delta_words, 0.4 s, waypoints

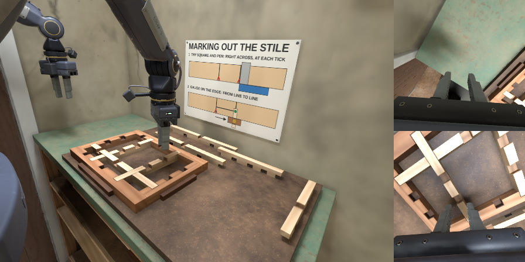R -86 248 530, 0 100 0, -41 0 91, 28. L -493 166 745, 0 100 0, 98 0 -18, 32. Base. Camera 341, 2 36 93, 100 -5 0

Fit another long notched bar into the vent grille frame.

R right 32 up 3 away 41 cw 26 L right 0 B500500500
